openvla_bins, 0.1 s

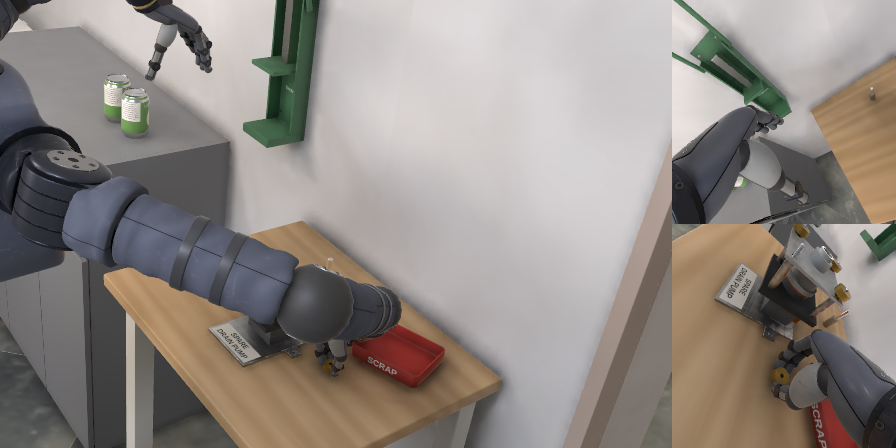R -10 245 1466, -9 84 53, -42 -52 75, 17, tips 15 30 124, 24 62 125, 6 62 125, -10 43 56, -22 42 51. L -288 -283 1533, -12 86 50, -76 24 -61, 96, tips 15 12 123, 21 -106 124, 4 -106 125, -13 -107 122, -28 -104 102. Camera 958, 12 -86 -50

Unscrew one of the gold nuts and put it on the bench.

128 128 128 128 128 128 6 128 127 129 128 128 128 128 129 128 128 128 128 128 128 128 128 128 128 128 128 128 255 128 128 128 128 128 128 128 128 128 128 128 128 128 128 128
